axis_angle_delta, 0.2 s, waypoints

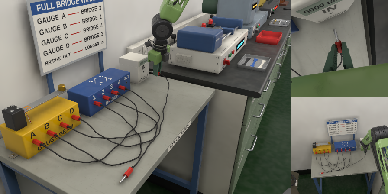R 841 -307 53, 7 -18 -98, -54 -83 12, 14. Base. Camera 831 842 542, 5 -88 -47, -100 -5 0

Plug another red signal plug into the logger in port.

position: 1.5 -0.8 -0.9; rotation: -0.11 -0.01 0.99 4.5; gripper: 0.6
base: 0.0 0.0 0.0
